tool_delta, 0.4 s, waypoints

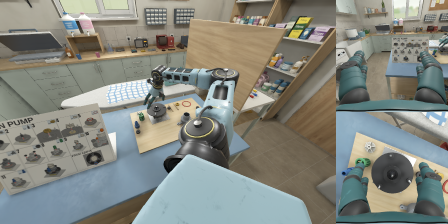R -90 450 603, -22 95 20, 72 1 70, 112, tips 19 -65 132, 19 65 132, -19 64 132, -19 -65 132. L -440 222 -281, -44 7 89, 90 6 44, 112, tips 19 66 131, 19 -66 131, -19 -66 131, -19 66 131. Base. Head -65 42. Camera 1423, 0 67 74, 100 0 0

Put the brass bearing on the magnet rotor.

R505503481499500505480t500512500i500489499m500490500r500510500 L500500500500500500500 B500500500
